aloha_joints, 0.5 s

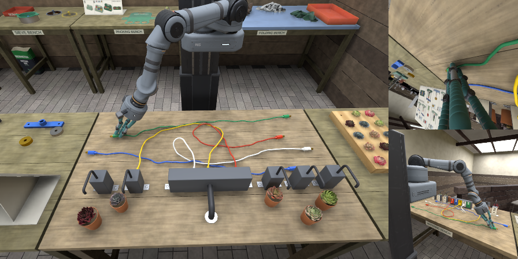R joints -45 102 84 72 -133 19 -127, 432 -405 23, 11 -57 -81, -16 80 -58, 13. Torso joints 911. Base. Camera 1082 -66 719, -69 2 -72, 3 100 0
[-0.782, 1.772, 1.470, 1.262, -2.318, 0.325, -2.220, 0.11, 0.911, 0.000, 0.000, 0.000]

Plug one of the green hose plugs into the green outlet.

[-0.784, 1.774, 1.443, 1.294, -2.310, 0.318, -2.226, 0.00, 0.911, 0.000, 0.000, 0.000]
